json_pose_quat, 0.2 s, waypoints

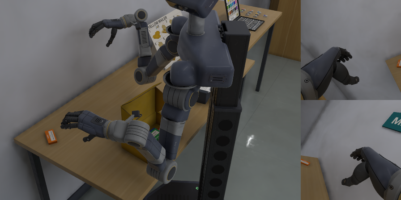R 472 -322 360, 57 25 -78, 72 31 62, 83, tips 15 -2 124, 21 96 126, 4 96 125, -12 97 122, -27 93 108. L 429 333 326, 67 -22 -71, -67 22 -71, 68, tips 15 -5 124, 21 -88 125, 4 -88 125, -13 -88 122, -28 -91 109. Base. Camera 136 1177 1040, 5 -82 -57, -100 -6 1
{"right": {"position": [0.472, -0.322, 0.360], "rotation": [0.177, 0.519, 0.788, 0.278], "gripper": 0.083, "thumb": [0.015, -0.002, 0.124], "index": [0.021, 0.096, 0.126], "middle": [0.004, 0.096, 0.125], "ring": [-0.012, 0.097, 0.122], "little": [-0.027, 0.093, 0.108]}, "left": {"position": [0.429, 0.333, 0.326], "rotation": [0.226, -0.544, 0.746, -0.309], "gripper": 0.068, "thumb": [0.015, -0.005, 0.124], "index": [0.021, -0.088, 0.125], "middle": [0.004, -0.088, 0.125], "ring": [-0.013, -0.088, 0.122], "little": [-0.028, -0.091, 0.109]}, "base": [0.000, 0.000, 0.000]}

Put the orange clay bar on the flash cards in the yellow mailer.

{"right": {"rotation": [0.178, 0.519, 0.787, 0.283], "gripper": 0.084, "thumb": [0.015, -0.003, 0.124], "little": [-0.027, 0.097, 0.106]}, "left": {"position": [0.428, 0.332, 0.327], "rotation": [0.227, -0.544, 0.746, -0.309], "little": [-0.027, -0.091, 0.109]}, "base": [0.012, 0.012, 0.000]}
